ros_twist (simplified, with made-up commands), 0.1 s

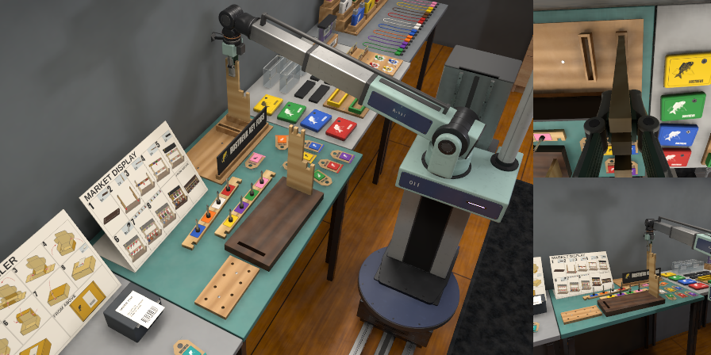R 4 -861 1052, 0 0 -100, -100 0 0, 11. Base. Camera 1497 107 2148, -64 -35 -68, -48 87 0

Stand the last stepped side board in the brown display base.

twist: {linear: {x: 0.000, y: -0.002, z: 0.120}, angular: {x: 0.00, y: 0.00, z: 0.00}}
gripper: {position: 0.000}
cmd_vel: {linear: {x: 0.000, y: 0.000}, angular: {z: 0.00}}
